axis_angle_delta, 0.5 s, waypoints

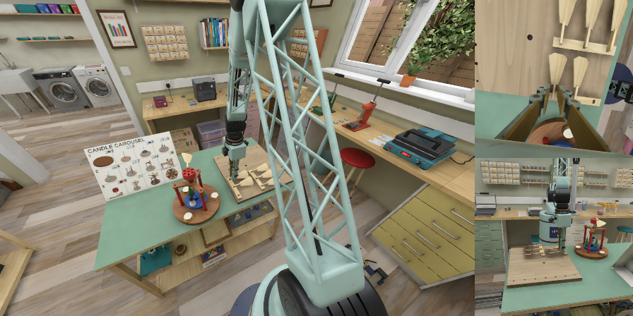R 655 -80 70, 0 4 -100, -100 0 0, 21. Base. Camera 57 174 758, 69 -32 -65, -42 -91 0

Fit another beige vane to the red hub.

position: 0.0 0.3 -0.8; rotation: 0.22 -0.95 -0.24 0.2
base: 0.0 0.0 0.0
